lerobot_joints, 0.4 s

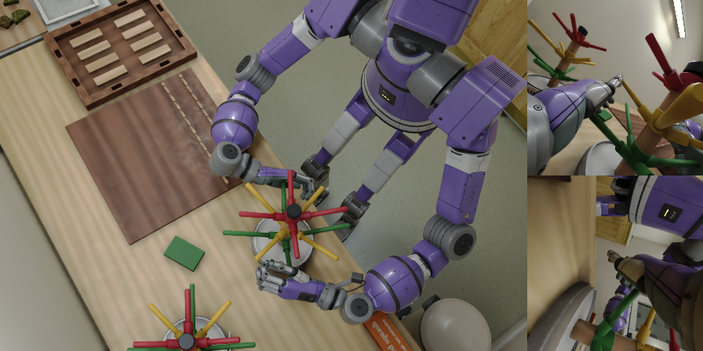R joints 53 24 -37 90 108 -87 -153, 404 37 74, 19 91 -37, -98 20 0, 0, tips 64 95 79, 23 80 105, 4 84 111, -13 78 106. L joints 51 33 -28 72 131 -56 -25, 539 96 108, -22 -95 -24, -91 29 -31, 0, tips 65 -96 80, 23 -81 105, 5 -84 111, -13 -78 106. Torso joints 458. Base. Camera 817 237 1266, -32 -25 -92, -72 69 6
{"right_j1.pos": 53.4, "right_j2.pos": 23.8, "right_j3.pos": -36.8, "right_j4.pos": 90.4, "right_j5.pos": 108.1, "right_j6.pos": -87.1, "right_j7.pos": -152.9, "right_grip.pos": 0, "right_thumb_x.pos": 64.0, "right_thumb_y.pos": 95.4, "right_thumb_z.pos": 79.4, "right_index_x.pos": 23.0, "right_index_y.pos": 80.2, "right_index_z.pos": 104.8, "right_middle_x.pos": 4.5, "right_middle_y.pos": 84.0, "right_middle_z.pos": 111.0, "right_ring_x.pos": -13.2, "right_ring_y.pos": 78.5, "right_ring_z.pos": 105.9, "left_j1.pos": 51.3, "left_j2.pos": 33.2, "left_j3.pos": -27.7, "left_j4.pos": 72.3, "left_j5.pos": 131.1, "left_j6.pos": -56.3, "left_j7.pos": -25.3, "left_grip.pos": 0, "left_thumb_x.pos": 64.5, "left_thumb_y.pos": -95.6, "left_thumb_z.pos": 79.7, "left_index_x.pos": 23.1, "left_index_y.pos": -80.7, "left_index_z.pos": 104.6, "left_middle_x.pos": 4.5, "left_middle_y.pos": -84.0, "left_middle_z.pos": 110.7, "left_ring_x.pos": -13.3, "left_ring_y.pos": -78.3, "left_ring_z.pos": 105.6, "t1.pos": 458.2, "forward.pos": 0.0, "left.pos": 0.0, "turn_left.pos": 0.0}

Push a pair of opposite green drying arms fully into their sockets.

{"right_j1.pos": 50.9, "right_j2.pos": 26.8, "right_j3.pos": -33.9, "right_j4.pos": 93.6, "right_j5.pos": 114.2, "right_j6.pos": -88.2, "right_j7.pos": -145.8, "right_grip.pos": 0, "right_thumb_x.pos": 64.2, "right_thumb_y.pos": 96.3, "right_thumb_z.pos": 79.3, "right_index_x.pos": 22.6, "right_index_y.pos": 80.2, "right_index_z.pos": 105.2, "right_middle_x.pos": 4.4, "right_middle_y.pos": 84.7, "right_middle_z.pos": 111.7, "right_ring_x.pos": -13.2, "right_ring_y.pos": 78.2, "right_ring_z.pos": 105.9, "left_j1.pos": 46.3, "left_j2.pos": 35.7, "left_j3.pos": -21.7, "left_j4.pos": 79.6, "left_j5.pos": 131.8, "left_j6.pos": -48.9, "left_j7.pos": -24.8, "left_grip.pos": 0, "left_thumb_x.pos": 64.4, "left_thumb_y.pos": -95.6, "left_thumb_z.pos": 79.1, "left_index_x.pos": 23.5, "left_index_y.pos": -80.5, "left_index_z.pos": 104.6, "left_middle_x.pos": 4.5, "left_middle_y.pos": -84.8, "left_middle_z.pos": 111.3, "left_ring_x.pos": -13.5, "left_ring_y.pos": -78.1, "left_ring_z.pos": 106.1, "t1.pos": 457.9, "forward.pos": -0.1, "left.pos": -0.1, "turn_left.pos": 0.0}
